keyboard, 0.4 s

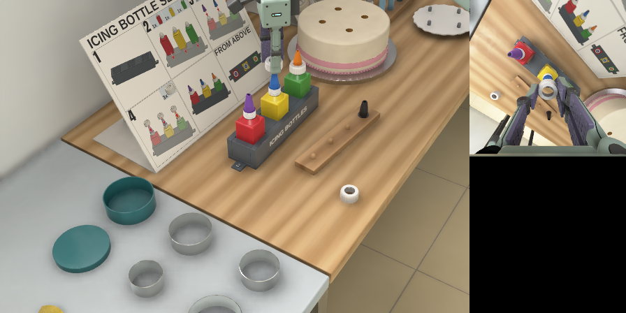R 41 684 1054, 0 100 0, -10 0 99, 32. Base. Camera 869, -4 66 75, 100 5 0

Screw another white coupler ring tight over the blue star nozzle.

> d1 f32 x8
